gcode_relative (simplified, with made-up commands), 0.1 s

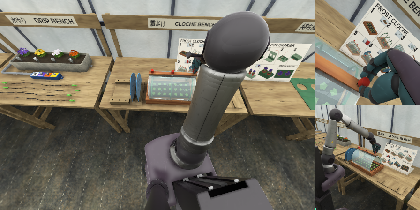R 525 -222 257, 0 0 -100, 97 -26 0, 13, tips 14 31 125, 23 58 125, 7 59 125, -10 42 58, -22 40 53. Base. Camera 8 139 787, 50 -11 -86, -21 -98 0

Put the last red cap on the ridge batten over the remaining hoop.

G91 G1 X0.1 Y-0.3 Z-3.1 A0.0 B0.0 C0.0 S0.0
